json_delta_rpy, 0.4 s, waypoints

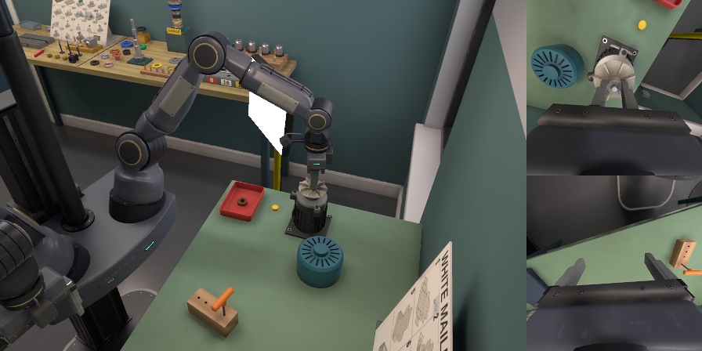R 318 -289 1081, 0 0 -100, 0 100 0, 110. L 495 426 1002, 1 0 -100, -47 89 0, 25. Camera 841 -414 1751, -41 66 -63, 85 52 0

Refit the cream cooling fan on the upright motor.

{"right": {"position": {"x": -0.1, "y": -0.2, "z": -0.2}, "rotation": {"roll": 0.0, "pitch": -0.1, "yaw": 0.0}}, "left": {"position": {"x": 0.6, "y": -0.2, "z": 0.0}, "rotation": {"roll": -0.3, "pitch": 0.5, "yaw": 0.0}, "grip": 0.35}}
